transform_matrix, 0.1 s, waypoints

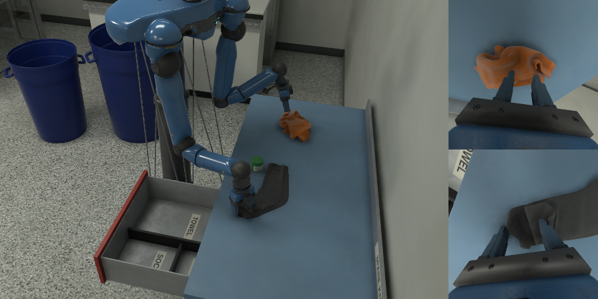R 483 -232 210, 3 8 -100, 31 95 9, 65. L 292 412 310, 19 17 -97, -63 78 1, 37. Base. Camera 1108 -1212 1458, -46 63 -63, 79 61 2
right matrix: -0.949 0.314 0.034 0.483 0.316 0.945 0.082 -0.232 -0.007 0.088 -0.996 0.210; gripper: 0.065
left matrix: -0.751 -0.631 0.195 0.292 -0.607 0.775 0.172 0.412 -0.260 0.011 -0.966 0.310; gripper: 0.037
base: 0.000 0.000 0.000

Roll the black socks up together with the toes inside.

right matrix: -0.947 0.321 0.033 0.485 0.323 0.943 0.078 -0.225 -0.006 0.084 -0.996 0.206; gripper: 0.050
left matrix: -0.751 -0.631 0.192 0.294 -0.607 0.776 0.173 0.410 -0.258 0.013 -0.966 0.309
